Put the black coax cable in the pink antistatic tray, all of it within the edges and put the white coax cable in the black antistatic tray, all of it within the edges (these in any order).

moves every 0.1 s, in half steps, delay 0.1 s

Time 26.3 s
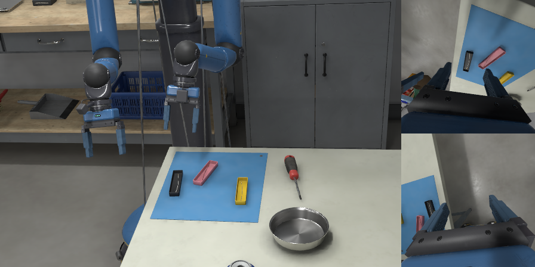C529 R413727635503590457403513519094e405693738 L467722657483592464599515492082e509698745

hold
hold
hold
hold
hold
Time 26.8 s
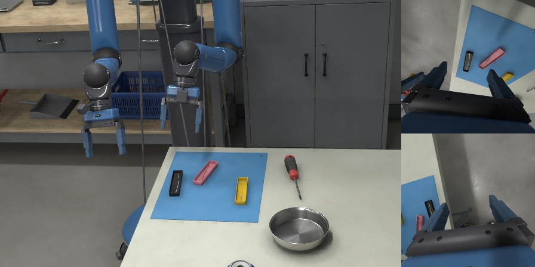C529 R413727635503590457403513519094e405693738 L467722657483592464599515492093e509698745

hold
hold
hold
hold
hold
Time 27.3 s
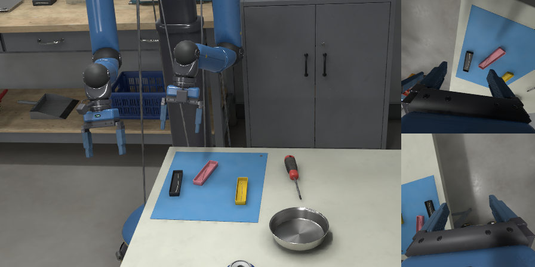C529 R413727635503590457403513519094e405693738 L467722657483592464599515492093e509698745

done
